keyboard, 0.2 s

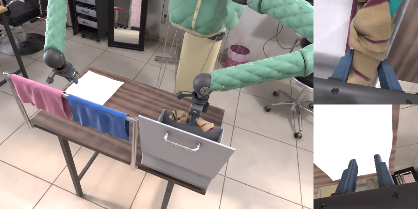R -372 790 960, 15 90 40, -94 0 35, 30. L 237 746 692, 0 100 0, 35 0 94, 42. Camera 1653, 7 69 72, 100 -10 0

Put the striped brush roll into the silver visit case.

L> x6
